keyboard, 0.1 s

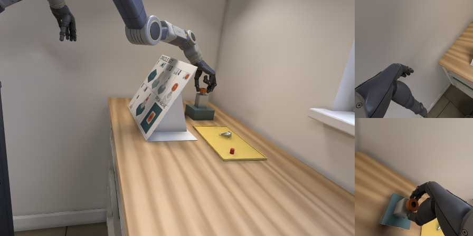R 146 209 1143, -1 100 1, 98 1 18, 29, tips 14 24 124, 24 68 125, 6 68 125, -10 41 58, -21 40 53. L -464 53 1115, 0 100 0, -1 0 -100, 96, tips 15 12 123, 21 -106 124, 4 -106 125, -13 -107 122, -28 -104 102. Base. Camera 1184, 4 30 95, 99 -12 0

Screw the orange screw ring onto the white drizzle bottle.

R> w1 e3 x14 thumb -1 -6 1 index 0 3 1 middle 0 3 1 ring 0 0 1 L> w1
